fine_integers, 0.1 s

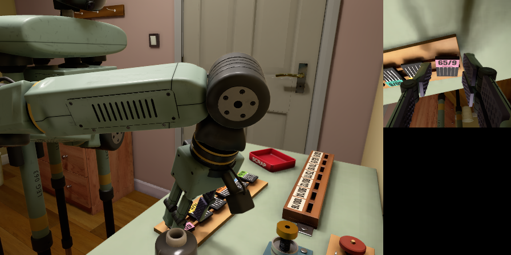R 590 -219 956, -33 21 -92, -55 -84 0, 42. Base. Camera 734 -570 1226, -35 89 -29, 93 37 1
59037,-21886,95635,-28499,8447,5777,4205,0,0,0

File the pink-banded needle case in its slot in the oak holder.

59094,-21962,94531,-28532,8470,5664,4206,-6,-24,0
